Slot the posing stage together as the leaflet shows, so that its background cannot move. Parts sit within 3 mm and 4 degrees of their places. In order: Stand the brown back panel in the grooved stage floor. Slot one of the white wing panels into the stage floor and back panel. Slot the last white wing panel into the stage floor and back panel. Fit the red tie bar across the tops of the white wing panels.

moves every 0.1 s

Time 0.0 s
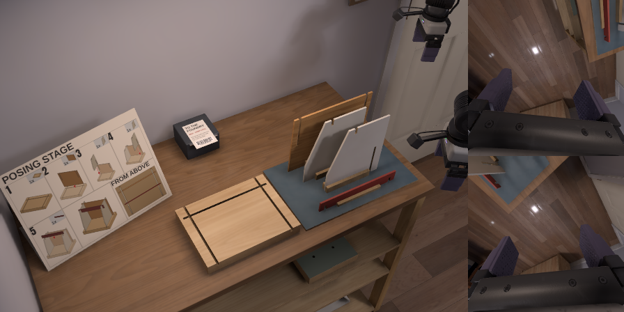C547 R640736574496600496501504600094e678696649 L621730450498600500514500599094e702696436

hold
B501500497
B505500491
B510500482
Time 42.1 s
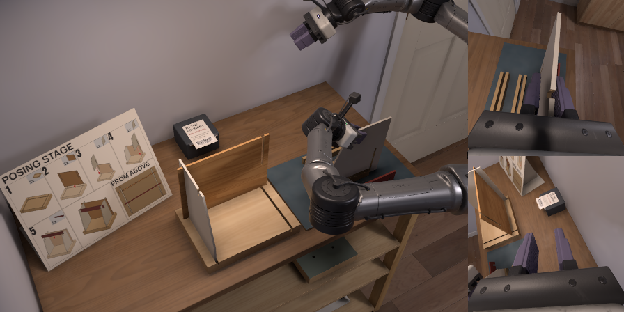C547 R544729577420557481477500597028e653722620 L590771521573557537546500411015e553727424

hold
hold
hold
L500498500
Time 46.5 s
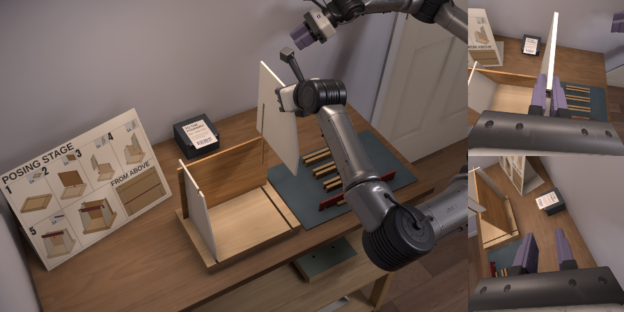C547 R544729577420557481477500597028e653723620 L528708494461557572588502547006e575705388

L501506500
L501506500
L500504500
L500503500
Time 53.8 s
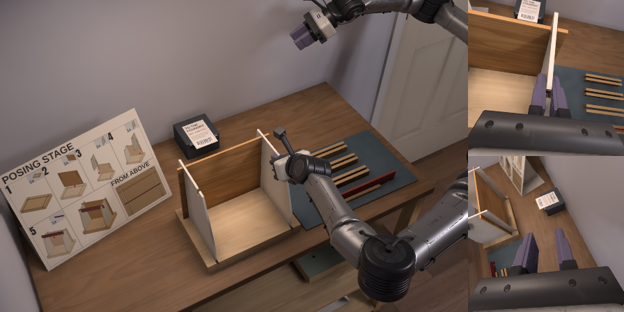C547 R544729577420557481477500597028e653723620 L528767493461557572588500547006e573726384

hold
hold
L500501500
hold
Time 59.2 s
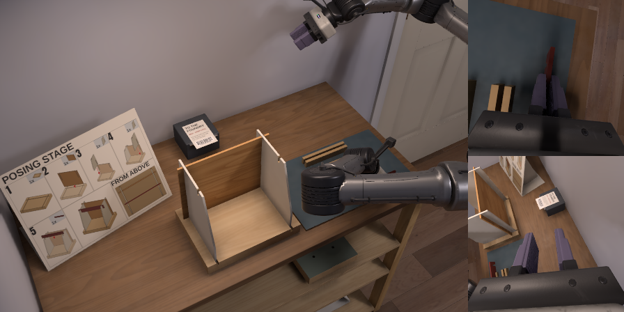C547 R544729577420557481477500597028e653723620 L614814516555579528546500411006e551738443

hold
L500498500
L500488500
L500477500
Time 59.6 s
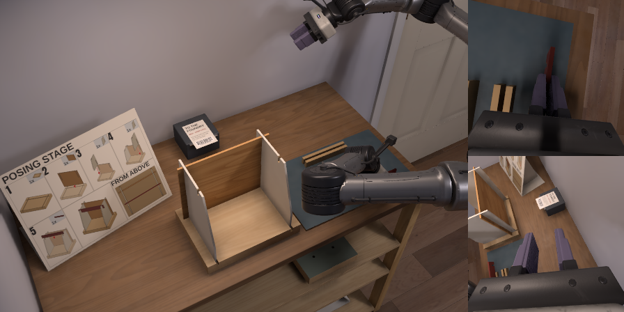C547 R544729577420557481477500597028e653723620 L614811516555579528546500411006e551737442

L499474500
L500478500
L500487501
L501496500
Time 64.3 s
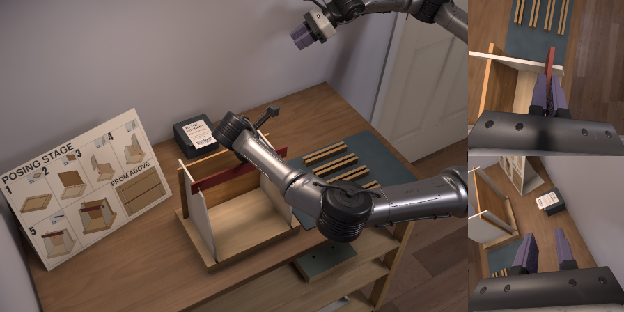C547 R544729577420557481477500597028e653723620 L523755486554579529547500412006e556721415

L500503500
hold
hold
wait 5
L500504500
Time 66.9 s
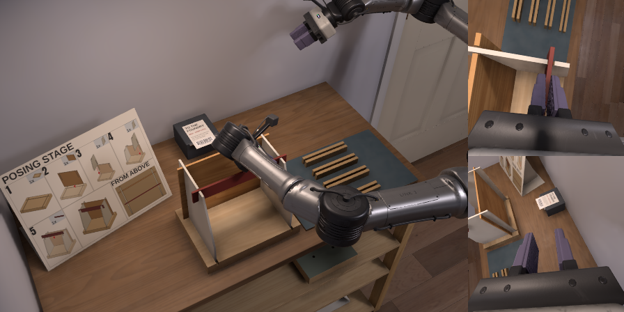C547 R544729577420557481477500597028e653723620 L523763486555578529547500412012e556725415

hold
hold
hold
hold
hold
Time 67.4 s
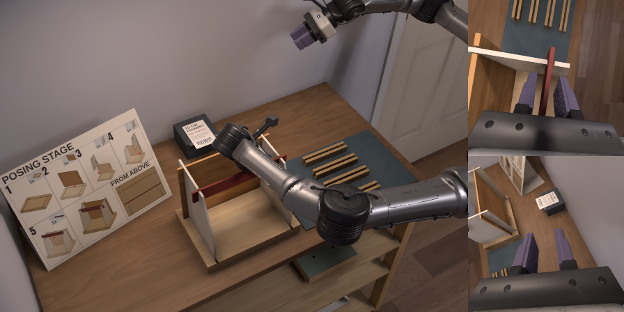C547 R544729577420557481477500597028e653723620 L523763486555578529547500412029e556724415

L492489496
L484477492500500500540
L479467489500500501540
L477462488500501501540
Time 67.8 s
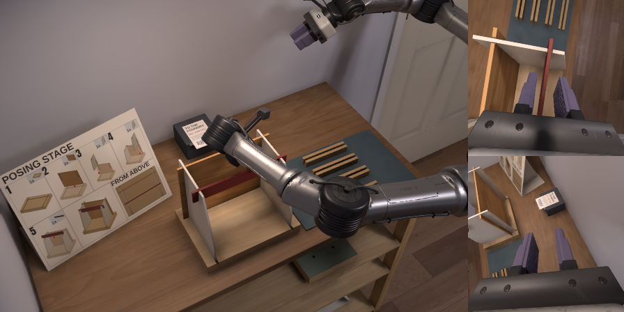C547 R544729577420557481477500597028e653723620 L516752482554579529547500412033e555721418

L478460488500501500540
L480460489500500500538
L484467491e499483520
L488476494e499482520
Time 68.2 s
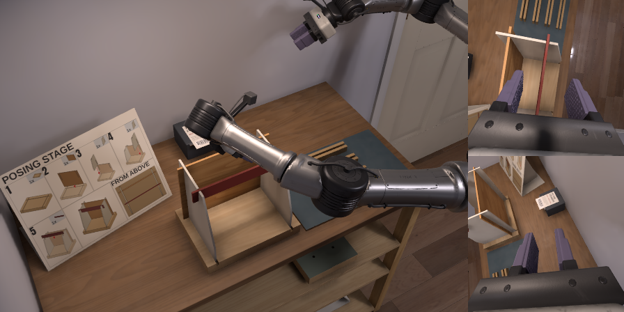C547 R544729577420557481477500597028e653723620 L508737478555578529547500412069e554714426

L493488497e500488513
L498496499
hold
hold
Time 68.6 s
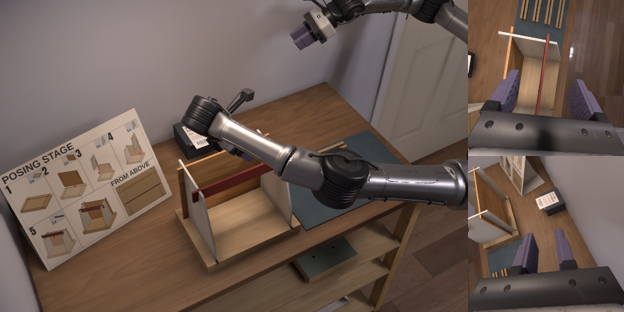C547 R544729577420557481477500597028e653723620 L507735477555579529547500412075e554711429

hold
hold
hold
hold
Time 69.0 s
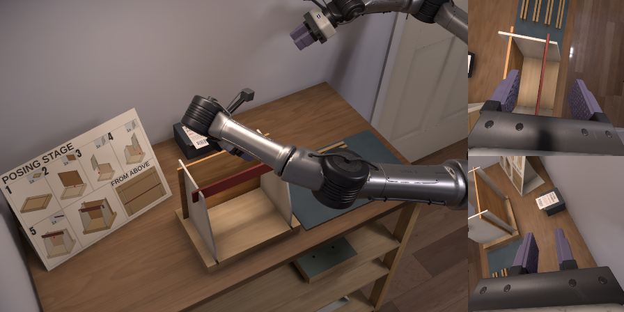C547 R544729577420557481477500597028e653723620 L507735477554579529547500412075e554711429

hold
hold
hold
hold
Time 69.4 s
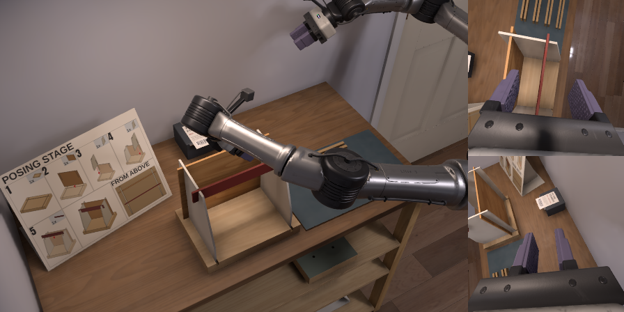C547 R544729577420557481477500597028e653723620 L507735477554579529547500412075e555711429

done
